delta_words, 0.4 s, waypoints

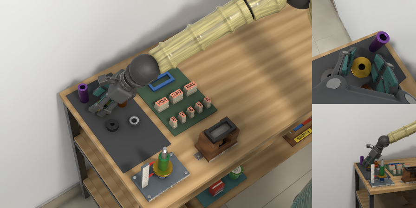R -124 1167 827, -59 81 7, 12 0 99, 53. Camera 1197, 4 82 58, 100 -4 0

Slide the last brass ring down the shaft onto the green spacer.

R right 6 up 17 near 8 ccw 1 close 10
